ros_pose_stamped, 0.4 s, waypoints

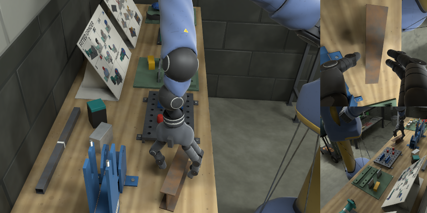R 649 -212 78, -7 9 -99, -62 78 11, 72, tips 0 -48 177, 15 47 178, -15 47 178. Camera 1110 359 868, -45 -66 -61, -84 54 3
pose: {position: {x: 0.6494, y: -0.2124, z: 0.0777}, orientation: {x: 0.330, y: -0.942, z: -0.052, w: 0.018}}
gripper: {position: 0.0717}
thumb: {thumb_x: 0.0000, thumb_y: -0.0476, thumb_z: 0.1768}
index: {index_x: 0.0152, index_y: 0.0465, index_z: 0.1779}
middle: {middle_x: -0.0152, middle_y: 0.0466, middle_z: 0.1781}

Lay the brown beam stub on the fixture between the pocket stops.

pose: {position: {x: 0.6490, y: -0.2125, z: 0.0385}, orientation: {x: 0.330, y: -0.942, z: -0.053, w: 0.016}}
gripper: {position: 0.0565}
thumb: {thumb_x: 0.0000, thumb_y: -0.0392, thumb_z: 0.1768}
index: {index_x: 0.0152, index_y: 0.0385, index_z: 0.1779}
middle: {middle_x: -0.0152, middle_y: 0.0386, middle_z: 0.1781}
